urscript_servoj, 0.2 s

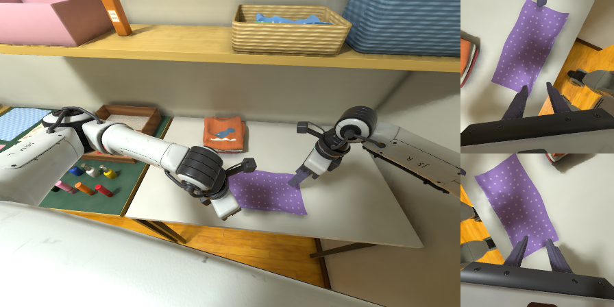R joints 69 41 -77 104 -104 85 -2, 455 -141 890, 4 13 -99, 89 -45 -2, 50. L joints 69 34 -89 135 -122 88 52, 312 64 890, 17 -14 -97, -74 -68 -3, 50. Torso joints 399. Base. Head 14 52. Camera 143 18 1361, 60 15 -79, 24 -97 0
servoj([1.1957, 0.7103, -1.3396, 1.8165, -1.8225, 1.4807, -0.0337]) # right
rq_move(155) # right
servoj([1.2020, 0.5979, -1.5610, 2.3537, -2.1243, 1.5315, 0.9066]) # left
rq_move(156) # left
set_torso([0.399])
set_base([0.000, 0.000, 0.0000])
set_head([0.2452, 0.9064])

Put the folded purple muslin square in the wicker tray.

servoj([1.2192, 0.6172, -1.3403, 1.7238, -1.8333, 1.5225, 0.1054]) # right
rq_move(146) # right
servoj([1.2046, 0.5144, -1.5553, 2.3148, -2.1248, 1.5831, 1.0800]) # left
rq_move(146) # left
set_torso([0.398])
set_base([0.000, 0.000, 0.0002])
